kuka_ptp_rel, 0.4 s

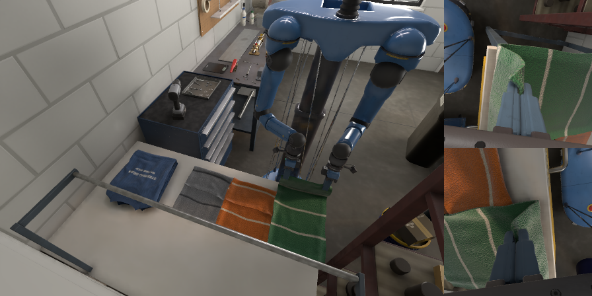R joints -45 -17 124 -11 -95 -47, 314 -46 935, 28 0 -96, -96 0 -28, 5. L joints -20 -27 131 -5 -88 -71, 315 154 935, 28 0 -96, 96 0 28, 5. Torso joints 787. Base. Camera 1064 -111 1902, -63 -25 -74, -35 94 -2

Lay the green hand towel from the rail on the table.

R: PTP_REL {A1 4.45, A2 3.62, A3 -3.55, A4 2.88, A5 -1.21, A6 -3.92}
R: GRIP(6.1)
L: PTP_REL {A1 3.11, A2 4.11, A3 -3.24, A4 1.70, A5 -3.41, A6 -3.11}
L: GRIP(0.0)
